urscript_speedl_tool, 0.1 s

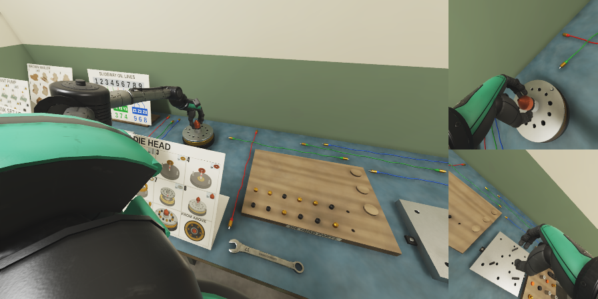R 625 251 138, 1 100 1, 24 -1 97, 31, tips 15 23 124, 24 70 125, 6 70 125, -10 40 66, -21 39 60. L -146 453 712, -1 100 0, -48 -1 -88, 38, tips 15 -20 124, 24 -73 125, 6 -73 125, -10 -39 64, -21 -40 57. Base. Head 43 40. Camera 558, -1 66 75, 100 1 0

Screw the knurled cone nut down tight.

speedl(in_tool([0.000, 0.000, 0.000, 0.00, 0.00, 0.00]), a=5) # right
rq_move(172) # right
set_thumb([0.000, 0.000, 0.000]) # right
set_index([0.000, 0.000, 0.000]) # right
set_middle([0.000, 0.000, 0.000]) # right
set_ring([0.000, 0.000, 0.000]) # right
set_little([0.000, 0.000, 0.000]) # right
speedl(in_tool([0.000, 0.000, 0.000, -0.02, -0.02, -1.19]), a=5) # left
rq_move(155) # left
set_thumb([0.000, 0.000, 0.000]) # left
set_index([0.000, 0.000, 0.000]) # left
set_middle([0.000, 0.000, 0.000]) # left
set_ring([0.001, 0.001, 0.013]) # left
set_little([-0.005, 0.000, 0.017]) # left
set_base([0.000, 0.000, 0.00])
set_head([0.00, 0.00])
